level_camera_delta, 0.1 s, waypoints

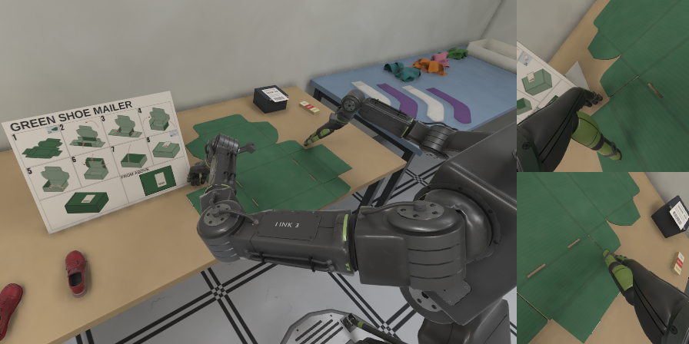R 352 697 943, 28 92 -26, -68 38 63, 28, tips 55 104 74, 26 141 101, 5 154 102, -17 145 98, -39 123 85. L -72 711 696, 3 98 -21, 58 -18 -80, 96, tips 15 12 123, 21 -106 124, 4 -106 125, -13 -107 122, -28 -104 102. Base. Camera 1516, 8 66 75, 99 -12 0

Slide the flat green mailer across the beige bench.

R501511501500499500499i501502497r499500500l499500500 L500511500500500500500 B500500500
